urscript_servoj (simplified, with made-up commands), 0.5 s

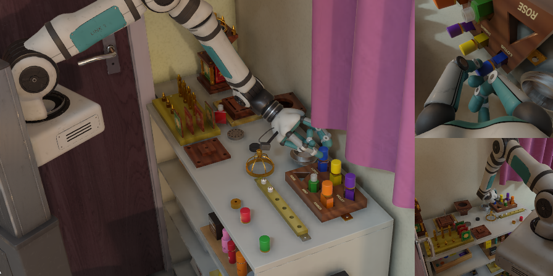R joints 25 62 91 73 -45 -139, 602 -437 85, 17 -83 -53, 89 36 -27, 21, tips 0 -17 148, -22 7 87, -9 -14 111, -12 17 148, -39 -13 146. Torso joints 766. Base. Camera -593 -1286 1115, 57 61 -55, 69 -72 -8
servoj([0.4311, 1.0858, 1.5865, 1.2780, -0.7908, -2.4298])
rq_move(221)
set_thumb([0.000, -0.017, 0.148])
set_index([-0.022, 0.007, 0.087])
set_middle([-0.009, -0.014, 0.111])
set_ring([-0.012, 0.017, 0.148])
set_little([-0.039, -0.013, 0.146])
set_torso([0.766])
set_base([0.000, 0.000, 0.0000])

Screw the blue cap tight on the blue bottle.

servoj([0.3678, 1.2696, 1.1650, 1.8772, -1.0848, -2.7034])
rq_move(245)
set_thumb([0.000, -0.005, 0.140])
set_index([-0.020, 0.007, 0.093])
set_middle([-0.012, -0.016, 0.105])
set_ring([-0.009, 0.009, 0.144])
set_base([0.000, 0.000, 0.0001])
